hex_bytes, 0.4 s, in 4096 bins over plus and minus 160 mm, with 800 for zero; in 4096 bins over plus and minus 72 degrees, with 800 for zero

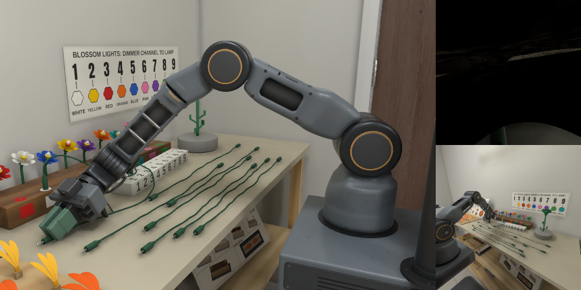R -316 343 666, -42 46 -78, 88 0 -47, 10. Base. Camera 366, 0 25 97, 100 0 0

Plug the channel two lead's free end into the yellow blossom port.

71381C7367C682A7D9FFF800800800
